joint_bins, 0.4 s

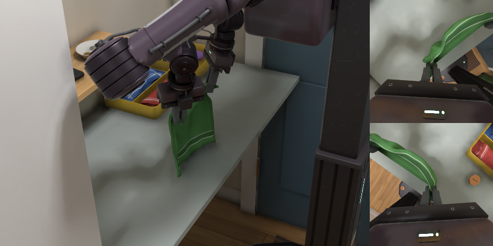R joints 52 38 -92 124 -69 -48 121, 296 -52 206, 19 17 -97, 67 -74 0, 6. L joints 52 57 -93 130 -55 -43 104, 294 125 205, 19 -18 -97, -67 -74 0, 5. Torso joints 887. Base. Camera -323 1167 995, 42 -72 -55, -88 -48 -3

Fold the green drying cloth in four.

118 131 128 107 161 130 87 14 121 123 125 105 153 133 100 12 127 128 128 128
